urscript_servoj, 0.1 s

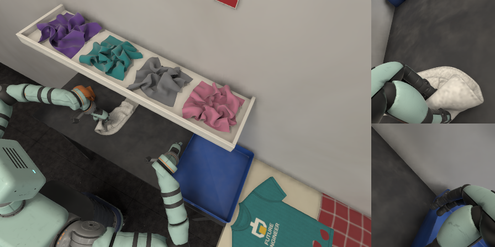R joints 46 81 -2 120 95 -99 72, 556 -338 906, 9 0 -100, 100 -1 9, 68, tips 12 -1 105, 18 79 105, 3 79 105. L joints 100 56 -66 105 110 -82 38, 545 60 846, -11 16 -98, -53 83 20, 7, tips 12 -23 106, 18 -43 106, 4 -43 106. Torso joints 99. Base. Camera 281 -426 1776, 45 11 -89, 45 -89 12
servoj([0.7955, 1.4111, -0.0349, 2.0878, 1.6627, -1.7214, 1.2613]) # right
rq_move(41) # right
set_thumb([0.012, -0.001, 0.105]) # right
set_index([0.018, 0.079, 0.105]) # right
set_middle([0.003, 0.079, 0.105]) # right
servoj([1.7396, 0.9798, -1.1510, 1.8369, 1.9241, -1.4282, 0.6686]) # left
rq_move(231) # left
set_thumb([0.012, -0.023, 0.106]) # left
set_index([0.018, -0.043, 0.106]) # left
set_middle([0.004, -0.043, 0.106]) # left
set_torso([0.099])
set_base([0.000, 0.000, 0.0000])

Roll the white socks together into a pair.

servoj([0.7940, 1.4110, -0.0333, 2.0876, 1.6630, -1.7203, 1.2601]) # right
set_index([0.018, 0.080, 0.105]) # right
set_middle([0.003, 0.080, 0.105]) # right
servoj([1.8246, 0.9128, -1.2145, 1.7347, 2.0441, -1.5558, 0.6918]) # left
rq_move(255) # left
set_thumb([0.013, -0.035, 0.103]) # left
set_index([0.017, -0.037, 0.104]) # left
set_middle([0.004, -0.039, 0.104]) # left
set_base([0.000, 0.000, 0.0001])
